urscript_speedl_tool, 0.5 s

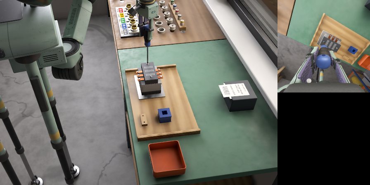R 25 739 1140, 0 100 0, 58 0 -82, 31. Base. Camera 1012, -1 69 72, 100 1 0

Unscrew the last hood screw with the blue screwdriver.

speedl(in_tool([-0.004, 0.006, 0.000, 0.00, 0.00, -2.24]), a=5)
rq_move(209)
set_base([0.000, 0.000, 0.000])
